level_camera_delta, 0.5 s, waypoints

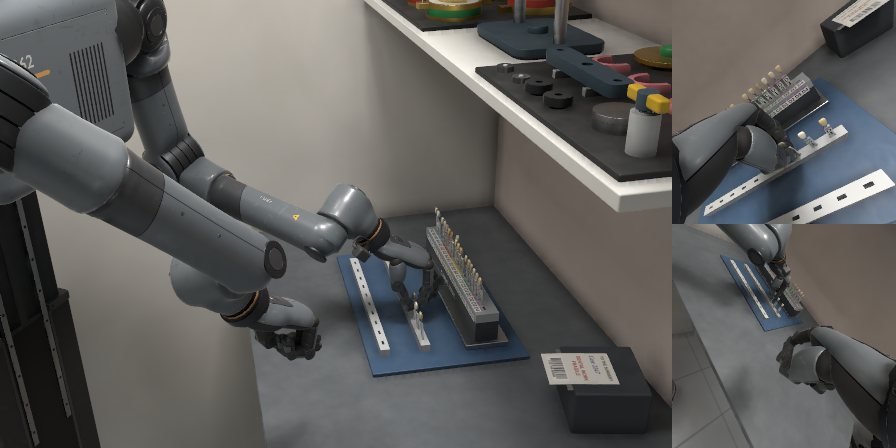R -94 647 882, 1 100 0, 78 0 62, 0, tips 36 77 95, 30 110 121, 6 41 65, -13 37 59. L 109 750 1205, 5 100 0, -98 5 -20, 8, tips 23 -41 123, 24 -54 124, 6 -76 125, -15 -76 121. Base. Camera 804, -2 44 90, 100 4 0

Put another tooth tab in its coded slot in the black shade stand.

R500500500i500500500m500500500r500500500 L510421510500500500492t502483493i499513494m500500500r500500500
